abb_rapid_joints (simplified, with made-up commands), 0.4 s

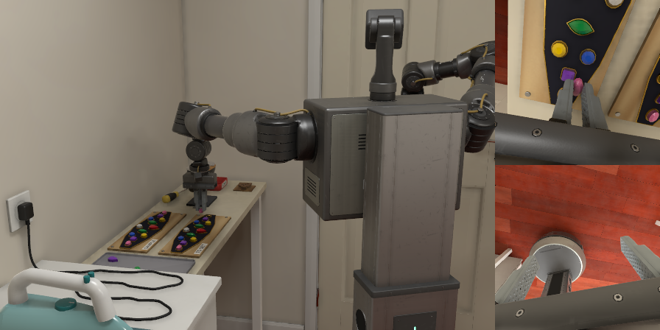R joints 122 39 -123 106 -73 20 153, 513 -319 223, 0 0 -100, 0 -100 0, 110. L joints 91 32 -112 56 -73 13 93, 632 395 61, 0 0 -100, 39 92 0, 13. Torso joints 723. Base. Camera -1220 581 679, 95 -18 -24, -19 -98 -2
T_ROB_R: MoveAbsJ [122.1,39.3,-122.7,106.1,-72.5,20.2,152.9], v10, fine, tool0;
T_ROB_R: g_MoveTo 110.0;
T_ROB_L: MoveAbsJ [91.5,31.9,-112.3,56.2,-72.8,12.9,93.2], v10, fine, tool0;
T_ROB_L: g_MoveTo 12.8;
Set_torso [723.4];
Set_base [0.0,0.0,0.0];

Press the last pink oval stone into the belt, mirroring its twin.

T_ROB_L: MoveAbsJ [89.7,24.5,-114.1,45.7,-71.8,16.5,89.3], v150, fine, tool0;
T_ROB_L: g_MoveTo 0.0;
Set_base [0.1,0.0,0.0];
